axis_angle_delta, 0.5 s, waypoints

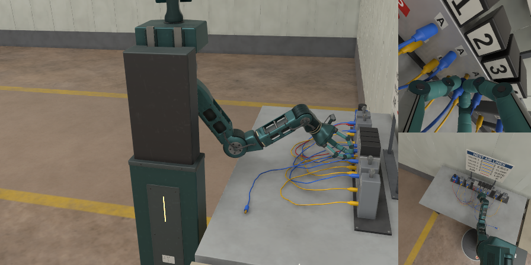R 228 -594 112, -7 -84 -54, -88 -20 43, 7, tips 0 -15 151, 5 3 148, -13 7 151. Base. Camera -1352 -496 874, 87 27 -40, 28 -96 -4

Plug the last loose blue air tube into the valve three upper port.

position: 0.0 -0.9 0.0; gripper: 0.0; thumb: -0.1 1.2 -0.6; index: -0.2 -0.3 -0.2; middle: 1.3 -1.3 -0.9
base: 0.0 0.0 0.0
